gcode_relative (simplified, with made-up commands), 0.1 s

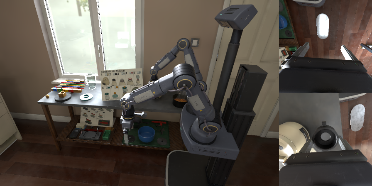R 421 -332 114, 0 0 -100, 9 100 0, 84. L 493 265 159, 0 0 -100, 0 100 0, 110. Base. Camera 300 935 811, 17 -86 -48, -98 -19 0

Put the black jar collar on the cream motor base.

T1 G91 G1 X0.2 Y-15.8 Z22.7 A0.0 B-0.1 C1.3 S74.5
